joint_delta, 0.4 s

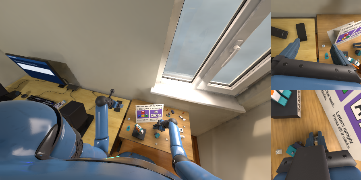R joints -3 10 61 34 -74 -102, 457 -79 772, -3 54 -84, 100 6 0, 14. L joints 20 -5 128 16 -95 153, 467 291 1039, 51 -11 -85, -21 -98 -1, 94. Torso joints 788. Base. Camera 105 22 1711, 63 18 -76, 28 -96 0

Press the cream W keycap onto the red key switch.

R508463585501482561495 L500500501500500500500 B500500500
